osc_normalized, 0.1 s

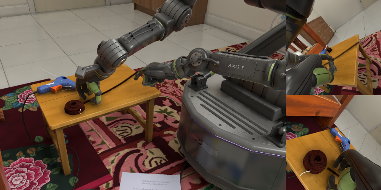R 499 -280 240, 1 0 -100, 34 -94 1, 12, tips 17 28 106, 18 66 108, 6 44 74, -10 40 66, -21 39 60. L 304 -215 266, 19 -29 -94, -49 80 -34, 0, tips 32 -78 95, 29 -110 121, 5 -40 64, -10 -37 59, -22 -37 55. Camera 727 420 711, -45 -72 -52, -85 52 2

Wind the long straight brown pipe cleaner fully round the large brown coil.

[0.002, 0.000, -0.018, 0.000, 0.000, 0.000, 0.76, 0.000, 0.000, 0.000, 0.000, 0.000, 0.000, 0.000, 0.000, 0.000, 0.000, 0.000, 0.000, 0.000, 0.000, 0.000, 0.000, 0.000, 0.000, 0.000, 0.000, 0.000, 1.00, 0.000, 0.000, 0.000, 0.000, 0.000, 0.000, 0.000, 0.000, 0.000, 0.000, 0.000, 0.000, 0.000, 0.000, 0.000]
